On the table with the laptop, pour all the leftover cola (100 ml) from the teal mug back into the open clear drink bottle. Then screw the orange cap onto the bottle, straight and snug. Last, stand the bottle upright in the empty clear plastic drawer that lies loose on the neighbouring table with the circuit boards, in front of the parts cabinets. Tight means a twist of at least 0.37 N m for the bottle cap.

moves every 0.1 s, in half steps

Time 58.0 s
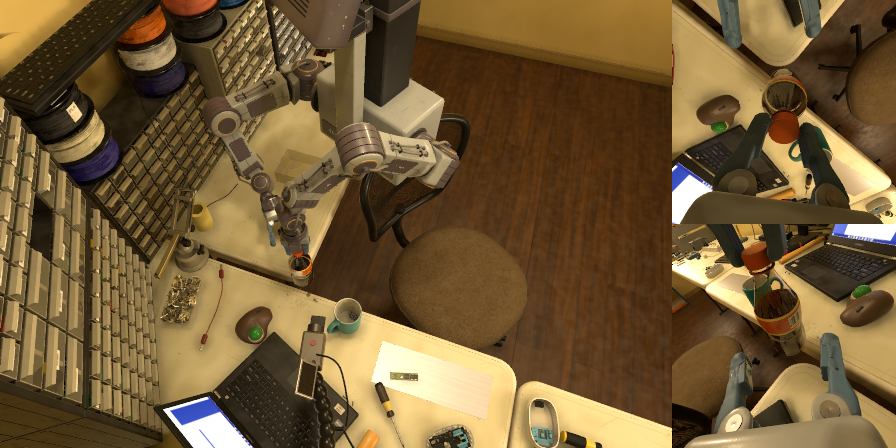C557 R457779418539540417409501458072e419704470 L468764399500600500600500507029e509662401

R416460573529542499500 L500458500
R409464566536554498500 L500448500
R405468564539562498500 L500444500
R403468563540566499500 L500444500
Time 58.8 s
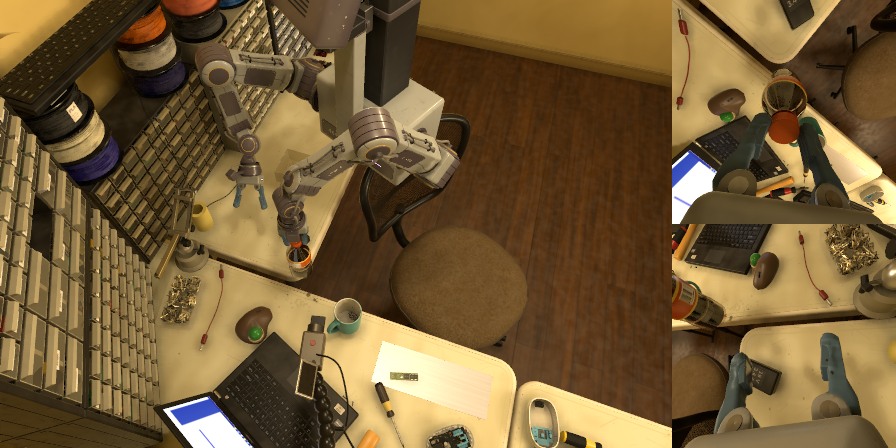C557 R428768440491572432402508521072e424670480 L468751399500600500600500507029e515655403

R411470558538558502500
R428474545528546503500
R451482531521532503500
hold
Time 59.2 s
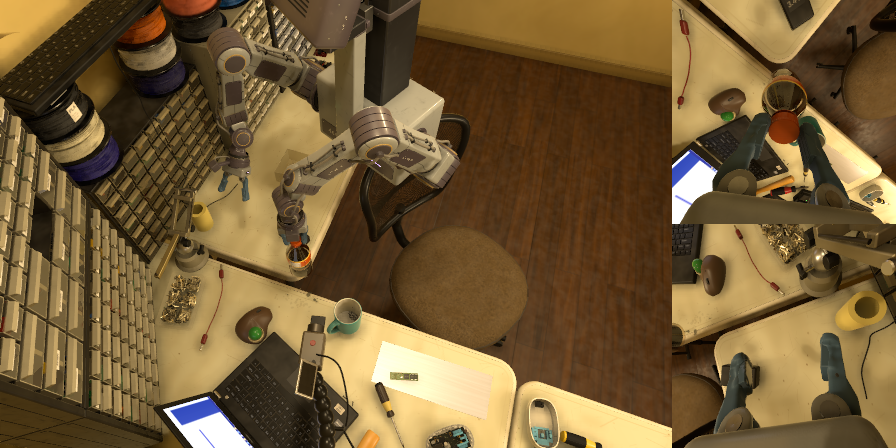C557 R416764448475583450411502547072e435659475 L468751399500600500600500507029e515654403

R486494508506510501500
hold
hold
hold
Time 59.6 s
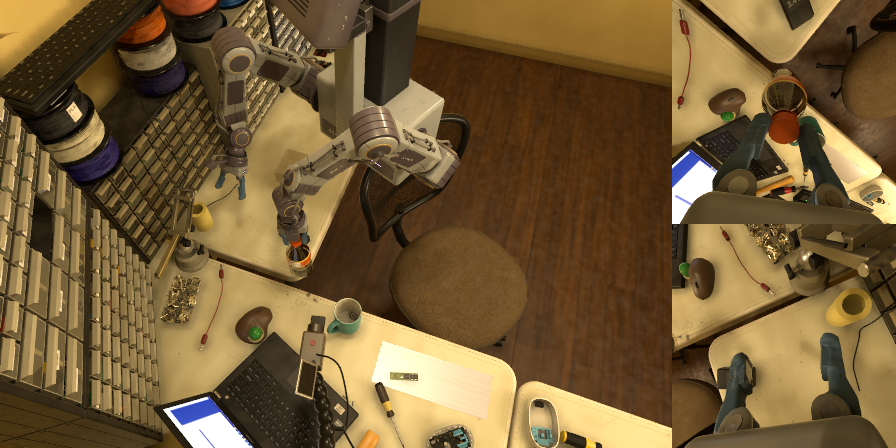C557 R414764449473584453414500550072e437658474 L468751399500600500600500507029e515654403

hold
B500500498
B498498491
B494496480
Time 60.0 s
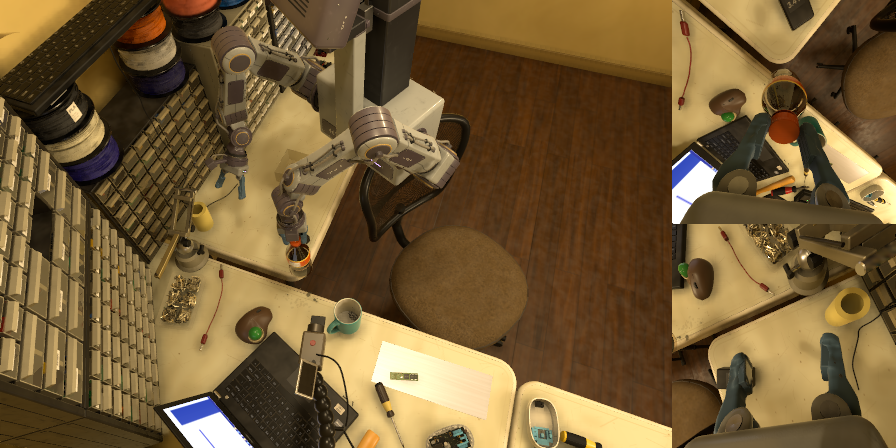C557 R414764450472584453414500551072e438658475 L467750399500600500600500506029e515654404

B490494469
B487492460
B485491451
B483489442
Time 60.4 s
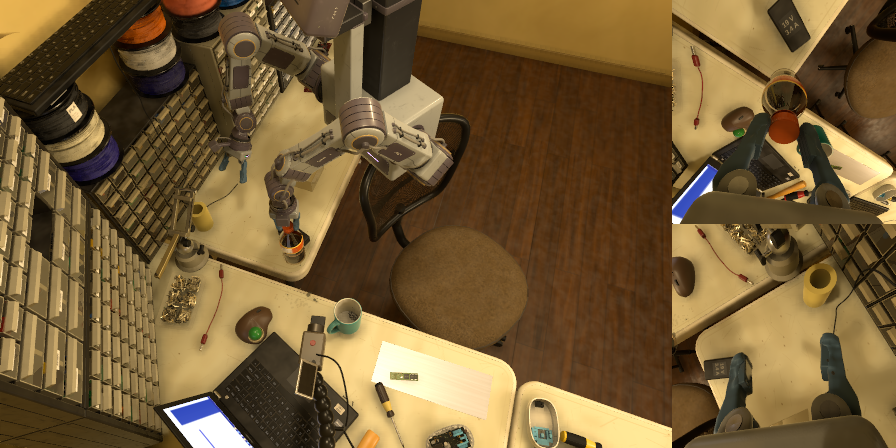C557 R414764468467584457420500561072e440658490 L461750412500600500600500495029e509654411

B480488435
B478487429
B476487425
B475486421
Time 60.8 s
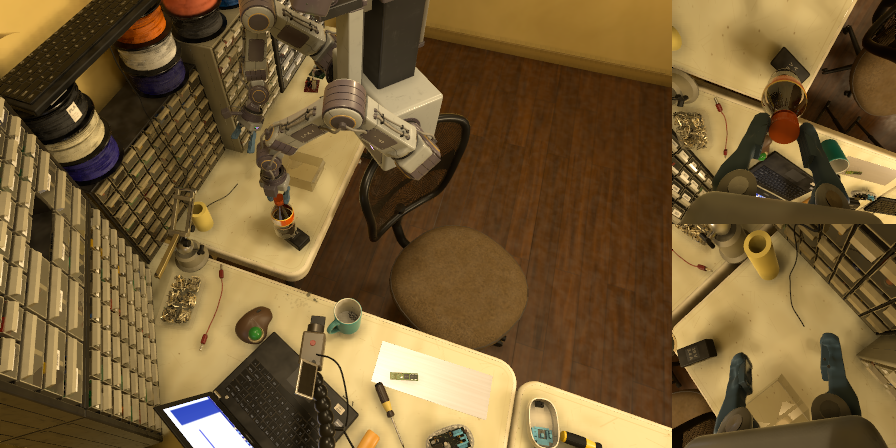C557 R420764501459584464435500576072e450658517 L454751436500600500597500474029e500654425

B475485419
B475485419
B475486420
B476486422
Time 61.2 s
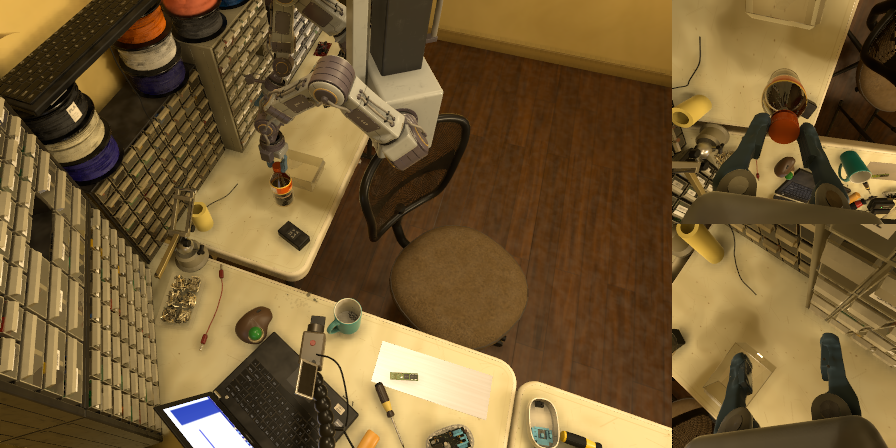C557 R434764537451584475455500589072e467658545 L452751466500600500588500452029e495654444

B477487425
B478488431
B480489437
B483489444
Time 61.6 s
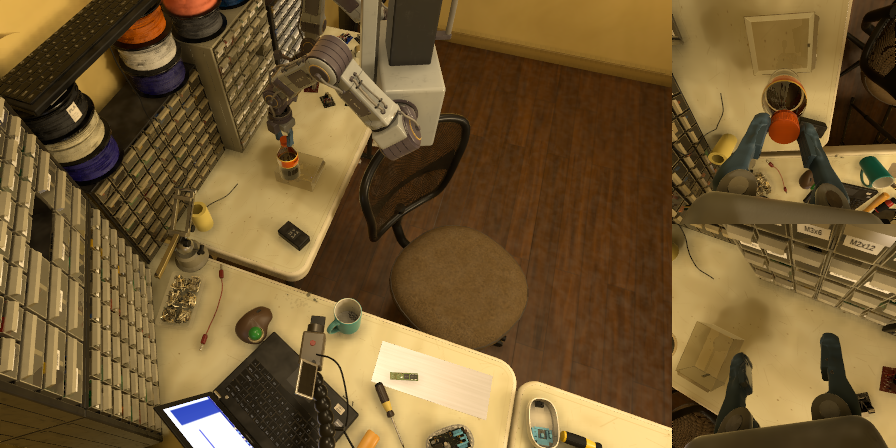C557 R454764564447584486474500597072e488658565 L457751491500600500576500435029e493654461

B486491453
B489493462
B492495472
B495496483
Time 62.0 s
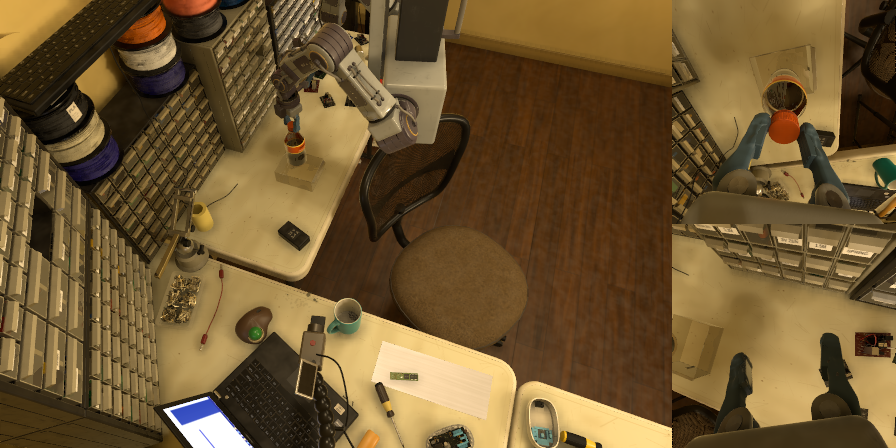C557 R467764578446584492486500599072e501658575 L461751505500600500567500426029e494654470

B498498493
hold
hold
hold
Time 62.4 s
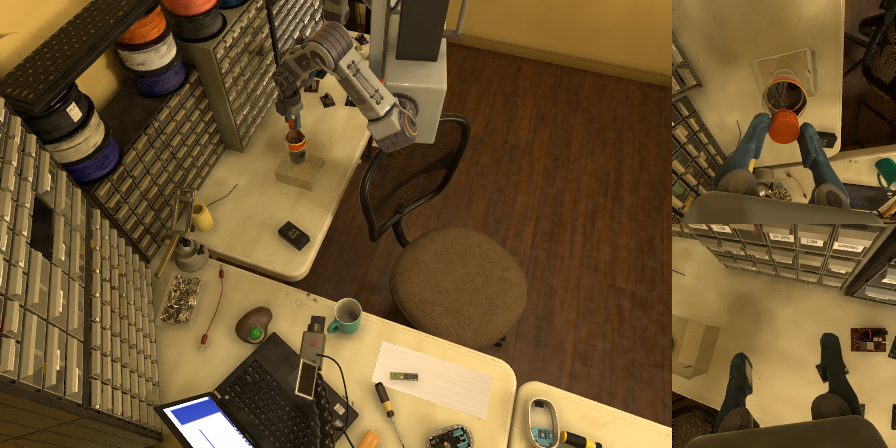C557 R468764579446584493487500599072e502658576 L461751506500600500567500425029e494654471

hold
hold
L499504498
L499514496
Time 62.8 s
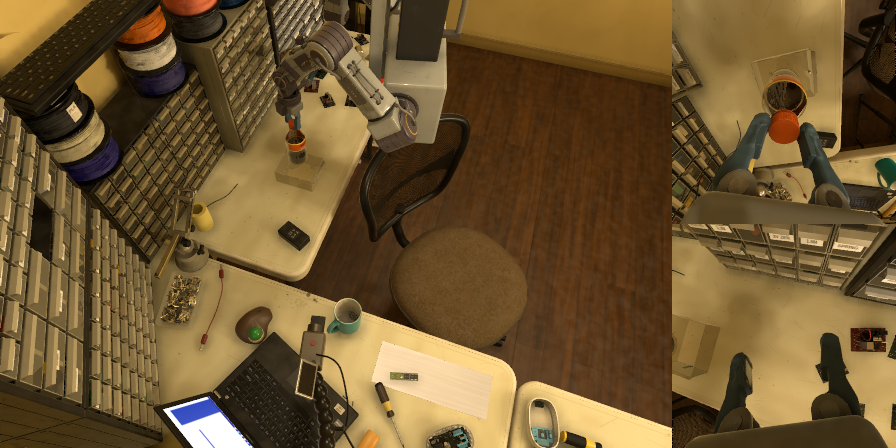C557 R468764579446584493487500599072e502658576 L461751506500600500567500425029e494654471

L498532494
L497548493
L498560494
L499564496
